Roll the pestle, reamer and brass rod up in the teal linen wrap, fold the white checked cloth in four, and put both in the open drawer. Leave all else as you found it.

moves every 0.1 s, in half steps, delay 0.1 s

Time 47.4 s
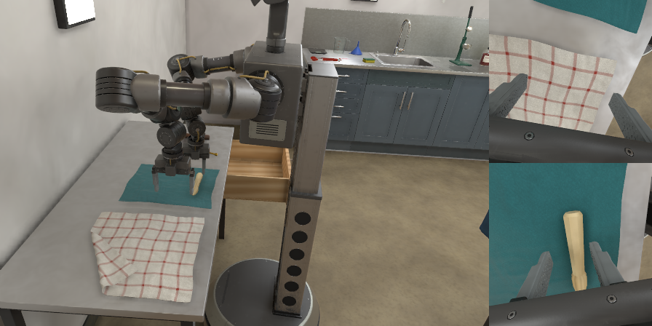C529 R460695587500600500599500511051e441598637 L450675514500600500600500494110e426572469

R482492613500458500500e521468614
R483494611500458500500
R483496609500460500500
R483498611500460500500
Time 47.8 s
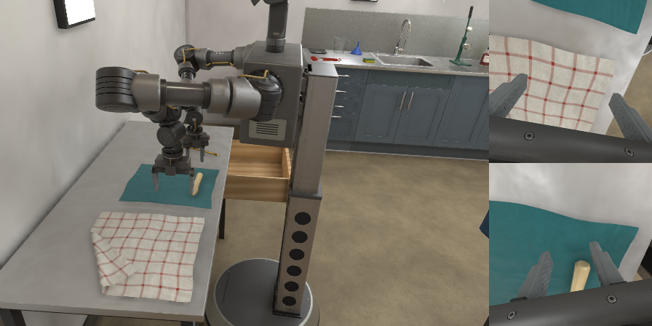C529 R456694609500600500592500538051e446593660 L450675514500600500600500494110e426572469

R482498611500460500500
R482500611502460499500e553474598
R481500609502458499500 Le500494504
R480498608500458500500e566486586
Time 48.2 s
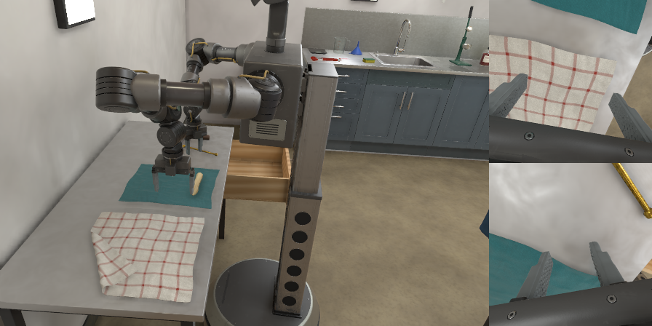C529 R452694631500600500578500562051e457589680 L450675514500600500600500494110e426572470

R482500611500458500500e578500590
R482500613500460500500
R483500615500460500500
R480502614500460500500e568494558
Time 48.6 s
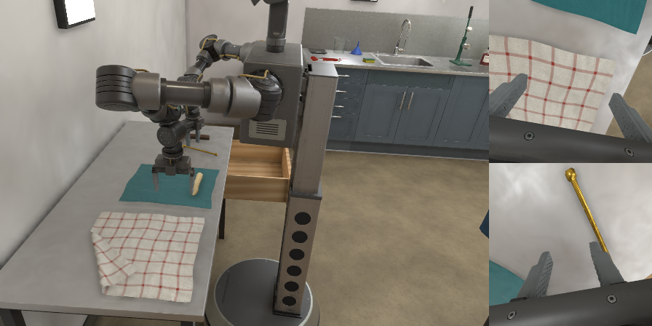C529 R448694657501600500555500583051e472587696 L450675515500600500600500494110e426571470

R481502609501462502500e565506548
R483502602501462502500e552502536
R484502600500460500500
R484502600500458500500e534500522
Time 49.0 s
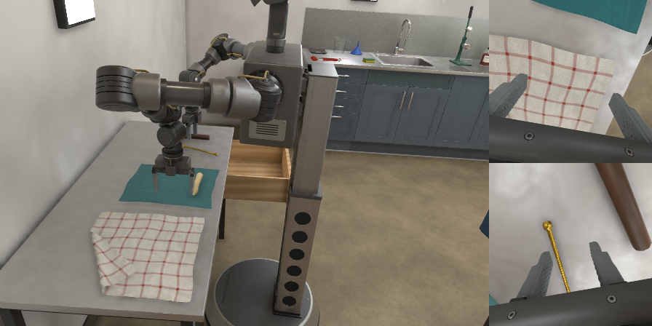C529 R445694675500600500535500594051e483587705 L450675514500600500600500494110e426571470

R484504600502460499500e535506519
R486504588503466501500
R489502568501474502500
R493502539
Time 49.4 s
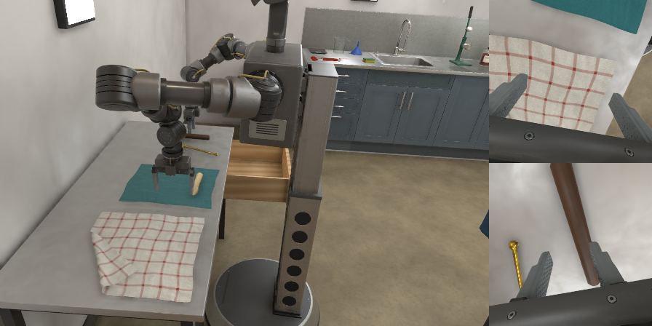C529 R442695692500600500512500599051e488588708 L450675514500600500600500494110e426571470

R497500514500494500500
hold
hold
hold
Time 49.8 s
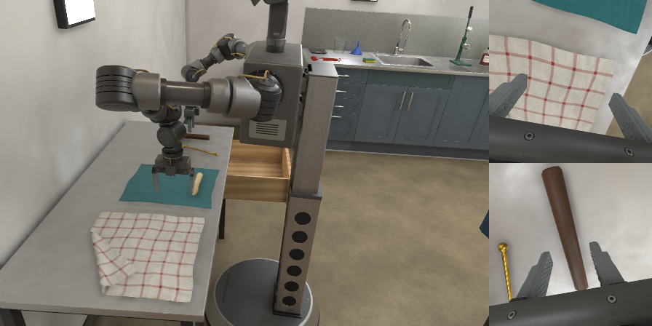C529 R441695694500600500509500600051e488588708 L450675514500600500600500494110e426571470

R497516499500498500494
R493532498500496500500
R494542500500498500494
R496540500500498500494
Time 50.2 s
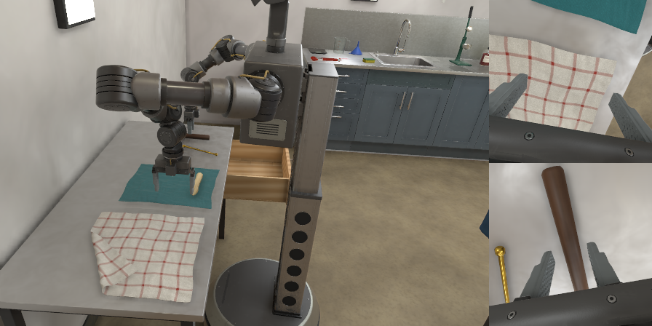C529 R440700694500600500507500600041e486591706 L450675514500600500600500494110e426571470

R498538501500500500494
R500534500500500500494
R500520500501500502494
R500506500501500502494
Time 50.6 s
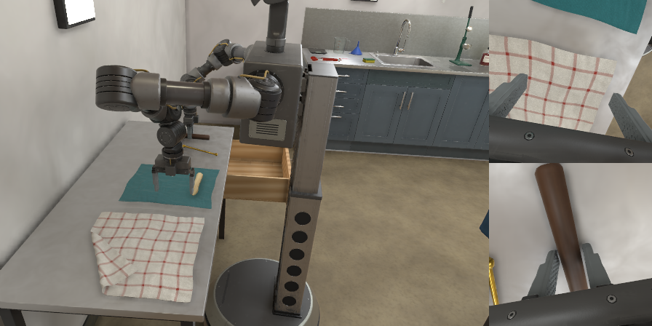C529 R440707694500600500507500600029e484595705 L450675514500600500600500494110e426571470

R500500500500500500494
R502500499500500500494
hold
R500500500500500500494
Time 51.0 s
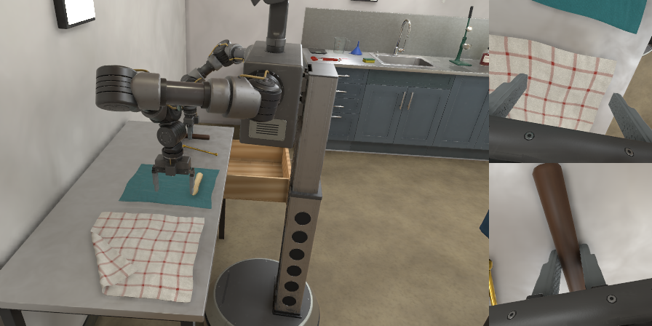C529 R440707694500600500507500600026e484595705 L450675514500600500600500494110e426571470

R500500500
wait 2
R500496500
R499474498
R500450494500502500500
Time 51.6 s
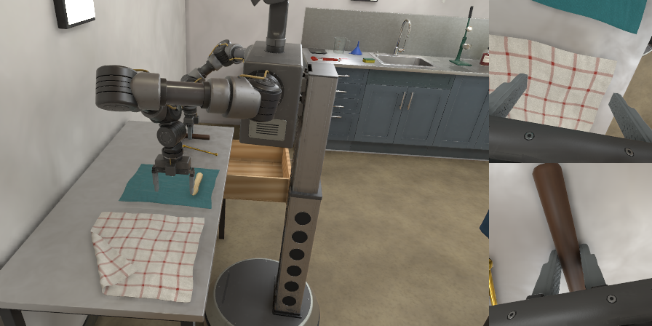C529 R440705694500600500507500600025e485594705 L450675514500600500600500494110e426571470

R502438471500510500500
R506438447500520500500
R507454421500530500500e485478495
R507468404500536500500
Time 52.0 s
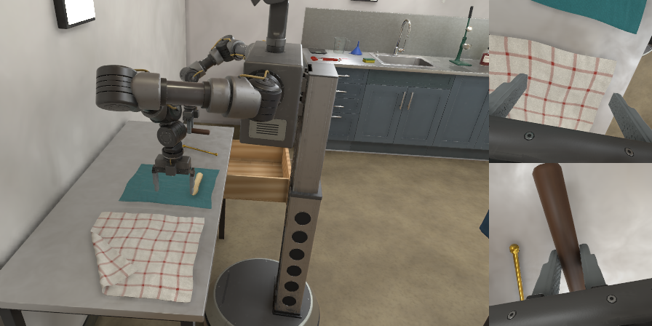C529 R441693682499600500523500597025e486588706 L450675514500600500600500494110e426571470

R507480397499538498500
R506484395499540498500
R508488395499540498500
R510492394500540500500
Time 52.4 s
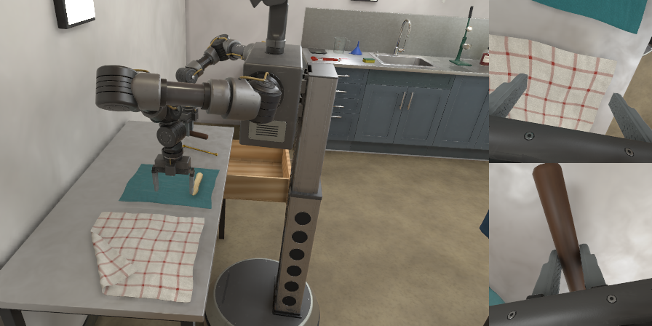C529 R442690664500600501545500589025e478589701 L450675514500600500600500494110e426571470

R510494394500540500500
R508498395500540500500
R506498395500540500500e436512436
R506500395499540498500e437510434
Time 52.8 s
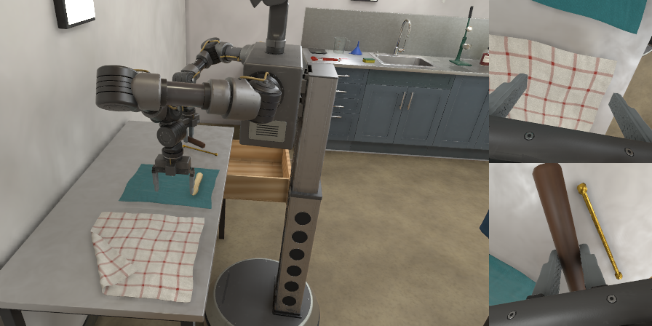C529 R444690640500600501570499572025e466592691 L450675514500600500600500494110e426571470

R508498395498540501500e439510429
R510502396500540500500
R509500397500540500500
R506500395500540500500e443506408
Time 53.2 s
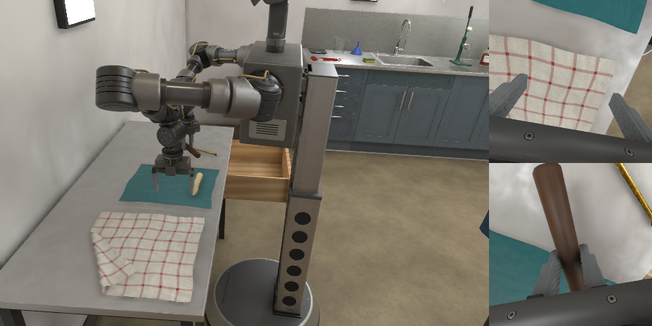C529 R446690622500600501585499553025e454595675 L450675514500600500600500494110e426571470

R506502395498540501500e447498402
R509504397500538500500e452502400
R509508397499540498500e462518399
R509514397500540500500e469522399
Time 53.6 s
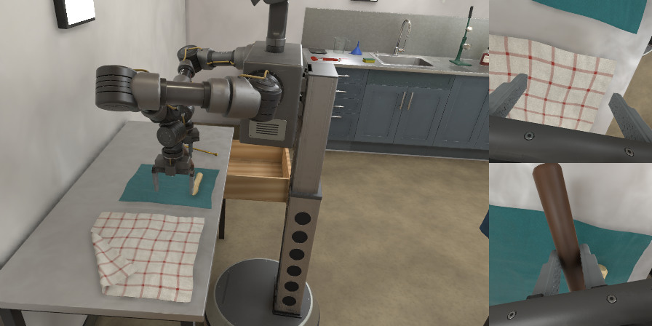C529 R447691601501600501596499528025e445596656 L450675514500600500600500494110e426571470

R508518395498540501500e472508389
R507520399498538501500e479508391
R505522411498536501500e488516411
R507528427500532500500e497532429
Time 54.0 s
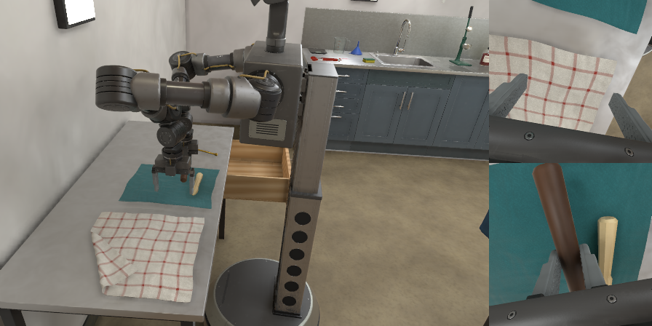C529 R449696580500600500600500499025e440599635 L450675514500600500600500494110e426571470

R504534454500520500500
R504540475
R500542489
R500540496
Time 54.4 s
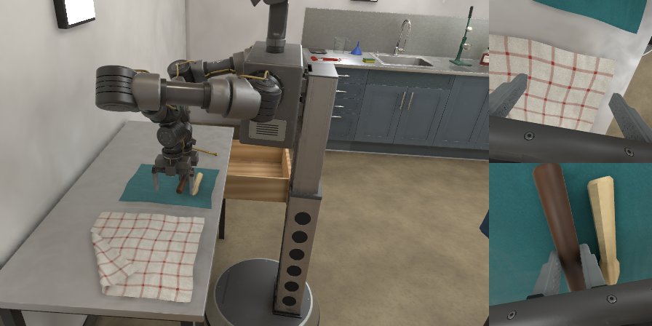C529 R450703575501600500600499493025e441606628 L450675514500600500600500494110e426571470

R500526500
hold
hold
hold
R500500500500500500514
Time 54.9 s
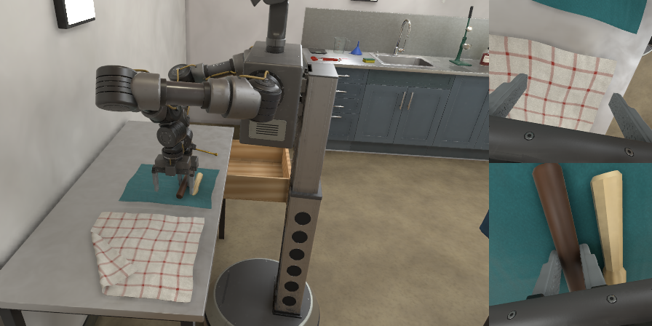C529 R449706575501600500600499493025e442608628 L450675514500600500600500494110e426571470

hold
hold
R502496499
R501478502
R500460506
